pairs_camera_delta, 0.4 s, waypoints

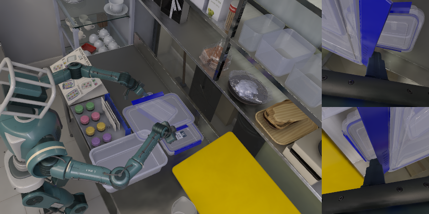R 70 150 1622, 36 19 91, -44 -83 34, 0. L -86 -69 1790, 55 42 72, -51 -51 69, 0. Base. Camera 1508, 11 -64 -76

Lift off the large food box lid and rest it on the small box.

R: position x=-3 y=-3 z=-1 rotation rx=+0.5 ry=-0.2 rz=-0.2 | L: position x=+0 y=+2 z=-5 rotation rx=-0.2 ry=+0.5 rz=+0.1 | base forward=+0 left=+1 turn_left=+0.0
